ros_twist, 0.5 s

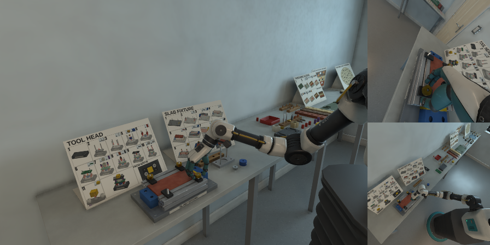R 522 -357 95, 2 -3 -100, 86 50 0, 36, tips 15 21 124, 24 73 125, 6 72 125, -10 40 66, -21 39 59. Base. Camera 441 522 664, 14 -93 -35, -99 -14 -4

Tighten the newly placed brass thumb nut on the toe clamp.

twist: {linear: {x: 0.015, y: 0.010, z: 0.004}, angular: {x: 0.04, y: 0.01, z: 0.00}}
gripper: {position: 0.036}
thumb: {thumb_x: 0.000, thumb_y: 0.000, thumb_z: 0.000}
index: {index_x: 0.000, index_y: 0.000, index_z: 0.000}
middle: {middle_x: 0.000, middle_y: 0.000, middle_z: 0.000}
ring: {ring_x: 0.000, ring_y: 0.000, ring_z: 0.000}
little: {little_x: 0.000, little_y: 0.000, little_z: 0.000}
cmd_vel: {linear: {x: 0.000, y: 0.000}, angular: {z: 0.000}}
